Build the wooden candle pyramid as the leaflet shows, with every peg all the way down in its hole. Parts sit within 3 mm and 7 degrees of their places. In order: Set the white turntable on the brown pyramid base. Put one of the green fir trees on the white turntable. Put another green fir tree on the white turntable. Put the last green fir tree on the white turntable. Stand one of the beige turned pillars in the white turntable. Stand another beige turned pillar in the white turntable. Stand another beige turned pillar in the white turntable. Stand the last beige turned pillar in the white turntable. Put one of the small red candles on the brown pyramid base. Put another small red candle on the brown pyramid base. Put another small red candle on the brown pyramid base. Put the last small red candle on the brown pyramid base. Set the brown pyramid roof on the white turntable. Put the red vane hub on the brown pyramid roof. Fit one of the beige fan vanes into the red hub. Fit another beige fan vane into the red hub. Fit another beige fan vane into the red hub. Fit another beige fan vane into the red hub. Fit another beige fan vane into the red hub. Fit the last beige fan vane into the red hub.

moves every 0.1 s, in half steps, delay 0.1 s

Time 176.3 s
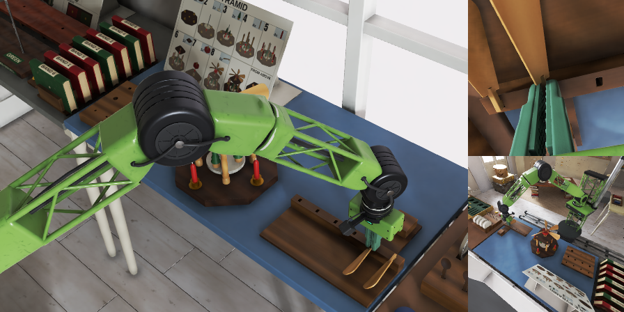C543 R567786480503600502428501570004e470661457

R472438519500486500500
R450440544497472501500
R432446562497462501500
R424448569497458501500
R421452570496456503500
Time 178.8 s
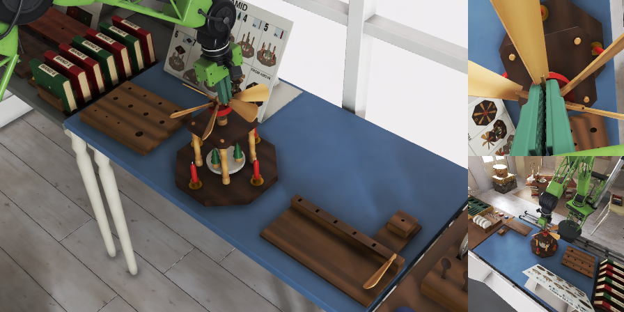C543 R487734554508600498430504428004e406611492

hold
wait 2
R500506500503502499500
R500510500507504499500
R500514500
R502516501503500499500
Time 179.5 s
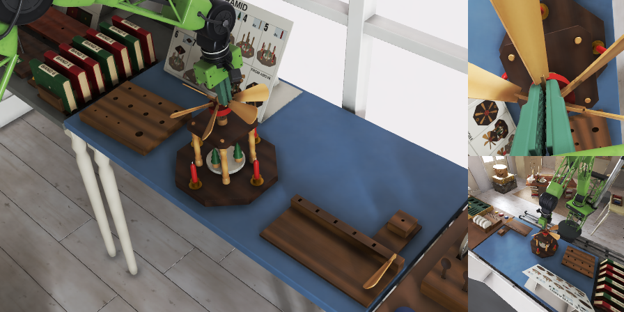C543 R487735554508600500429506430004e406611491

R501518503
R502518501501498498500
R502512501
hold
hold
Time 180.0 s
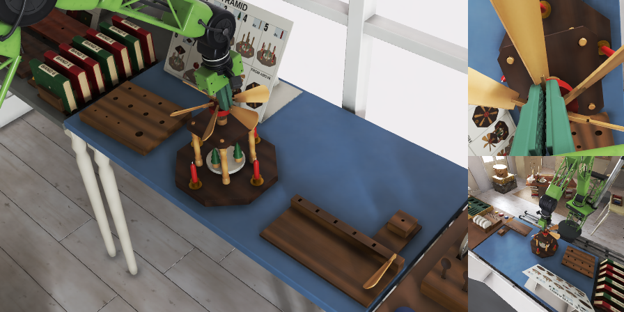C543 R488739554509600501430508429004e407612492

R500502500499500502510
R500502500499500502506
hold
hold
hold
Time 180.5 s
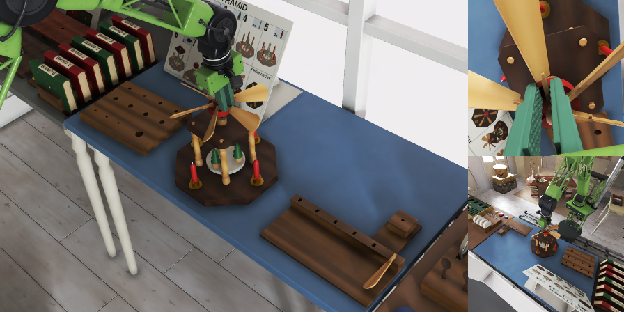C543 R488738554509600501430507429012e408612492

hold
R497482501
R499460497
R515444479500510500503
R539448459500522500500
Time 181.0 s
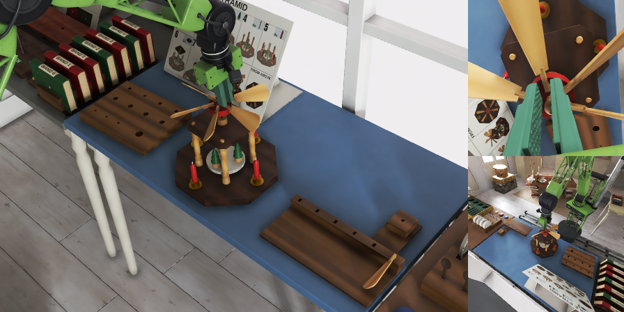C543 R488733554509600501429507430012e406611491

R562462440501532503500
R576476427501538503500
R586486420501542503500
R586486420501544503500
R586490420501544503500
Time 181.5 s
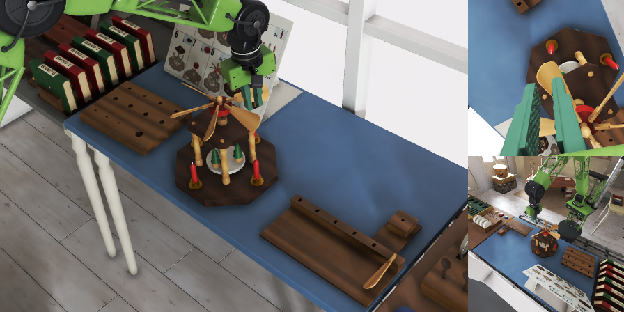C543 R506725536506600499410505457015e413610481

R587494419501544503500
R587496419502544501500
R586498420502542501500
R585504422502542501500
R585514422502542501500
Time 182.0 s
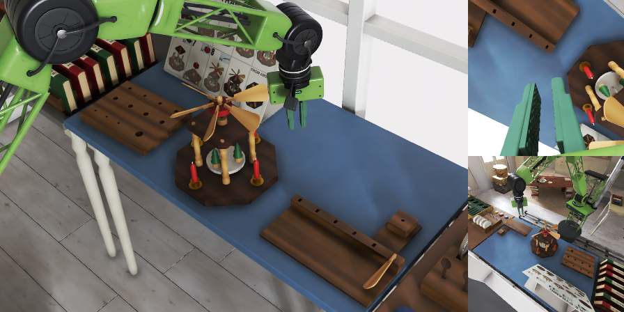C543 R529723514504600499400504496015e427617471

R581530425502542501500
R578546428502540501500
R573562432502536501500
R569570436503534499500
R565580443503532499500
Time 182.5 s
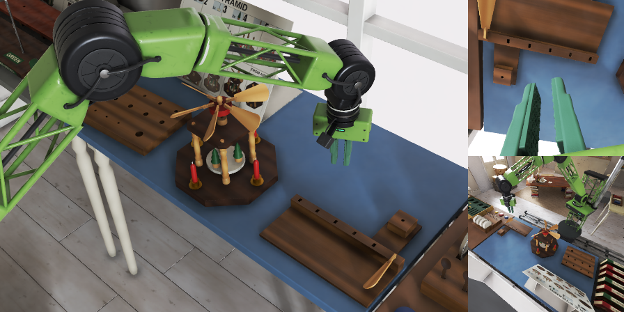C543 R550734494502600500405502533015e444629462

R560584445503530499500
R558588449503528499500
R555592450502528501500
R553594453502526501500
R548594455501524498500
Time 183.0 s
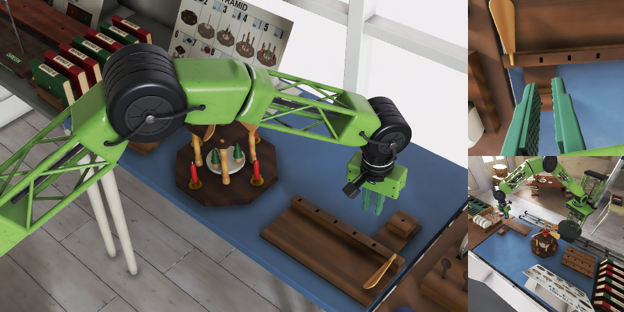C543 R566758480501600502418500557015e460646455

R541584460501520498500
R534570468501518498500
R525552477501514498500
R516532486501508498500
R508516493
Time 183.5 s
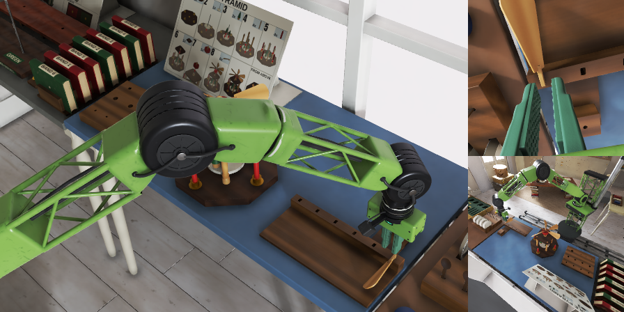C543 R575777471502600503429500570015e471661451

hold
hold
hold
R504514502
R507528504500498500500
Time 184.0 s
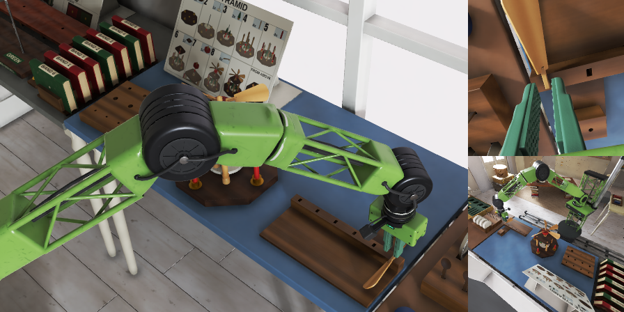C543 R576778470503600503429500570015e472663450

R507532504
R503526504
R499520502
R500514500
R501504498
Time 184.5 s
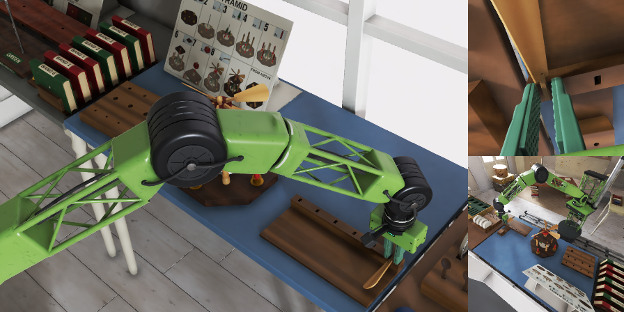C543 R577785471502600503428500570015e475668451

hold
R500502500500500500485
hold
hold
hold
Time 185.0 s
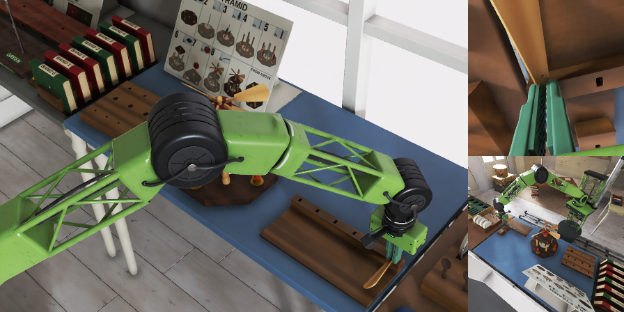C543 R577786471502600503428500570005e475668451

hold
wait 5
R502500501
hold
hold
R500476500
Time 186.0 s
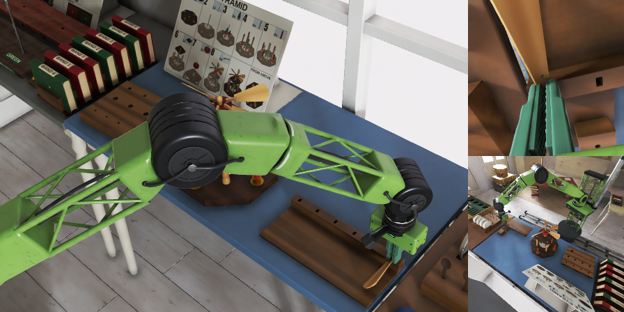C543 R577786471502600503428500570004e475668451

R497452501500502500500
R483424511500512500500
R468416526499524502500
R458404539497532501500
R452404545499536502500
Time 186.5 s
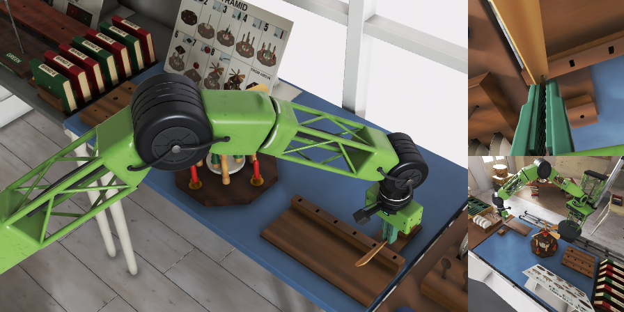C543 R572769475503600502437500578004e470659452

R451404547498540504500
R450402549498540504500
R448406552498542504500
R446408553501544503500
R441416557501546503500
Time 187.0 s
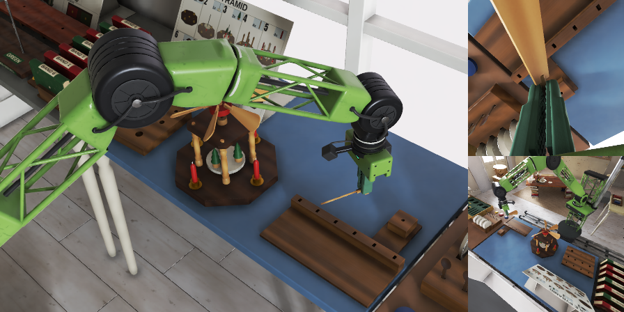C543 R559743488501600500471500596004e455640459

R435424561500550504500
R430432570500556504500
R426444574500560504500
R421458579500562504500
R419472582503564504500
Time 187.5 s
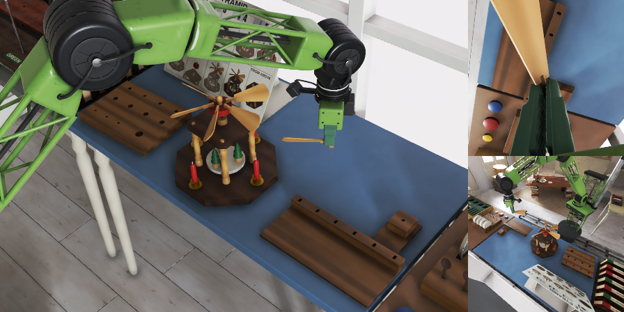C543 R540725506499600500521500598004e440627466

R418486581503566504500
R418494581503566504500
R419502582503566504500
R419504582503566504500
R419506582503566504500
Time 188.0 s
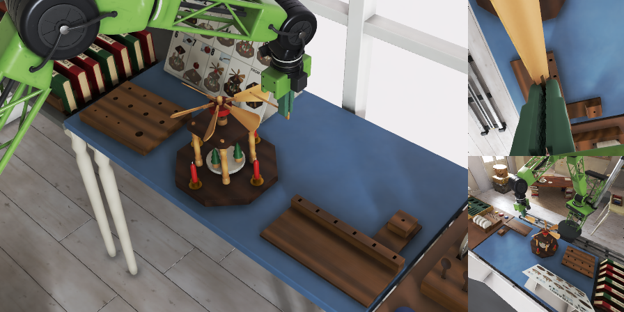C543 R519723529497600503574500567004e426618475

R419508582504568502500
R419510582504568502500
R419512582504566502500
R422514581504564500500
R425516576504562500500
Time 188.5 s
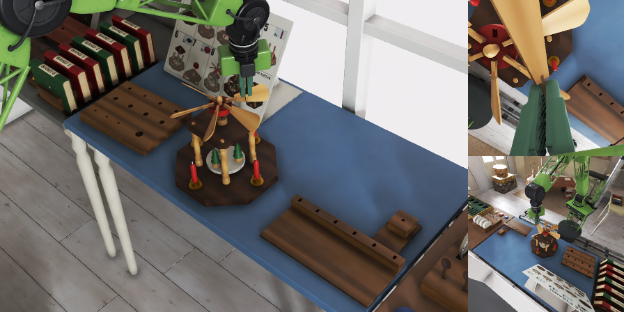C543 R497725551499600507599500512004e414613485

R438520563504552500500
R455526549502538501500
R475530527502522501500
R489530512500510500500
R499518502
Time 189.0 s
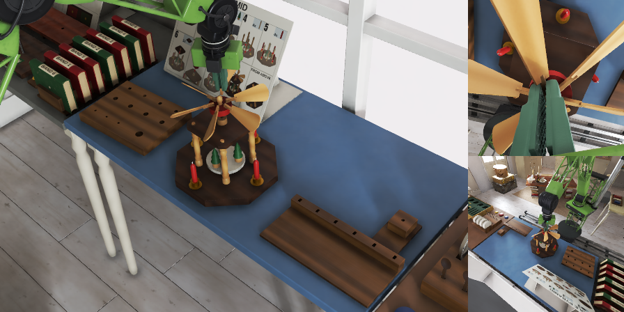C543 R485732564502600509597500476004e406612493

R500506500
hold
hold
R498506499500498500500
R498510499500496500500
R500516500
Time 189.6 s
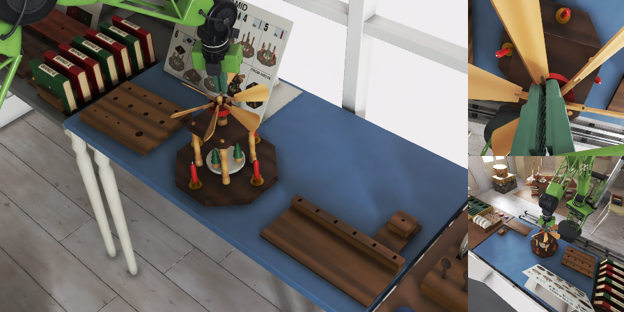C543 R485734564502600509597500475004e407613494

R500516500
R502518501501502498500
R502516501
R500512500500502500500
R500504500
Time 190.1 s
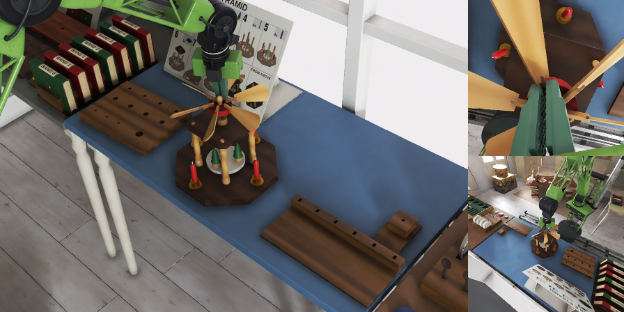C543 R485738564503600509597499476004e408614495

hold
hold
R500502500500500500510
R500502500500500500506
hold
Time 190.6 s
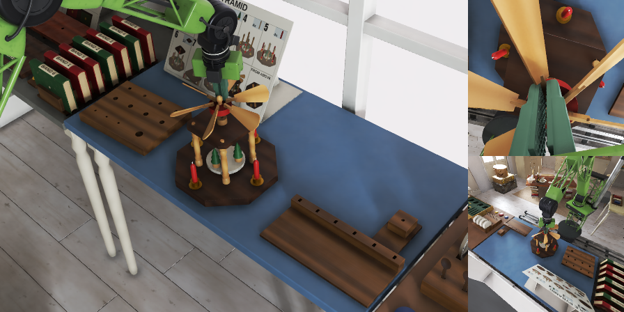C543 R485738564503600509597499475008e408614495

hold
R500504500
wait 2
R499482497
R500458500
R503436513
